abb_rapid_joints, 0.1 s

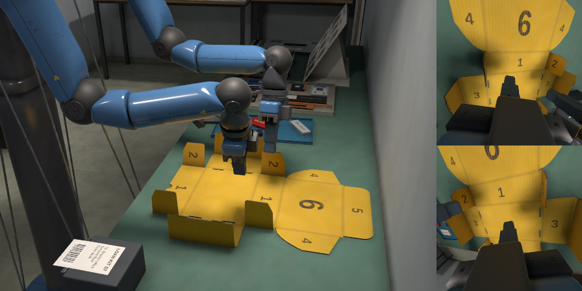R joints -8 13 88 18 -98 10, 510 -87 116, 0 31 -95, 2 -95 -31, 0. L joints -13 23 73 17 -91 6, 563 40 112, 0 -30 -95, -13 -94 30, 0. Torso joints 789. Base. Camera 697 -961 657, -23 85 -47, 97 25 -2
T_ROB_R: MoveAbsJ [-8.0,12.5,88.2,17.8,-97.8,9.8], vmax, fine, tool0;
T_ROB_R: g_MoveTo 0.0;
T_ROB_L: MoveAbsJ [-12.7,22.6,72.9,17.2,-91.2,6.2], vmax, fine, tool0;
T_ROB_L: g_MoveTo 0.0;
Set_torso [788.6];
Set_base [0.0,0.0,0.0];

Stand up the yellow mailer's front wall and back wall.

T_ROB_R: MoveAbsJ [-12.3,5.3,99.0,16.0,-100.7,14.8], vmax, fine, tool0;
T_ROB_L: MoveAbsJ [-12.6,23.3,73.0,14.5,-92.6,-2.8], vmax, fine, tool0;
T_ROB_L: g_MoveTo 0.4;
Set_base [0.0,-0.1,0.0];
